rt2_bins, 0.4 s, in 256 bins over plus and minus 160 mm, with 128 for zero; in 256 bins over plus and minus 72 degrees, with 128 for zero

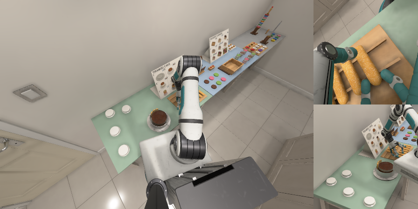R 450 -263 49, -61 -20 -77, 73 24 -64, 56, tips 0 -36 146, 113 -36 129, 21 29 146, -21 29 147, -113 -36 129. Base. Camera 10 164 888, 51 -17 -84, -31 -95 0

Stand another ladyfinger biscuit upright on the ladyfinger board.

0 128 129 124 128 128 128 165 128 128 128 128 128 128 128 128 128 128 128 128 128 128 128 128 128 128
